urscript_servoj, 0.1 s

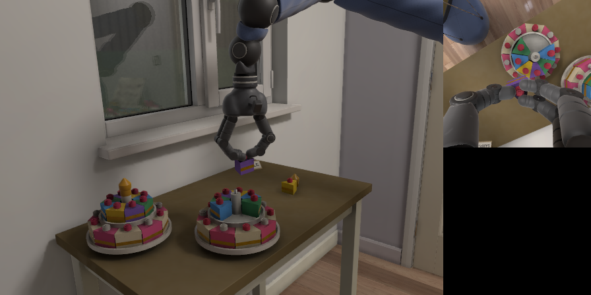R joints 118 25 -114 106 -72 19 141, 746 -74 185, 3 0 -100, 89 46 2, 4, tips 0 -14 158, 15 13 160, -15 13 159. Torso joints 592. Base. Camera 595 790 441, 23 -94 -25, -97 -23 -4
servoj([2.0616, 0.4426, -1.9956, 1.8464, -1.2492, 0.3398, 2.4614])
rq_move(248)
set_thumb([0.000, -0.014, 0.158])
set_index([0.015, 0.013, 0.160])
set_middle([-0.015, 0.013, 0.159])
set_torso([0.592])
set_base([0.000, 0.000, 0.0000])

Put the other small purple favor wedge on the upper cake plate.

servoj([2.0746, 0.3676, -1.9933, 1.8482, -1.2087, 0.3557, 2.5887])
rq_move(255)
set_thumb([0.000, -0.011, 0.157])
set_index([0.015, 0.009, 0.159])
set_middle([-0.015, 0.010, 0.158])
set_torso([0.593])
set_base([0.000, 0.000, -0.0001])
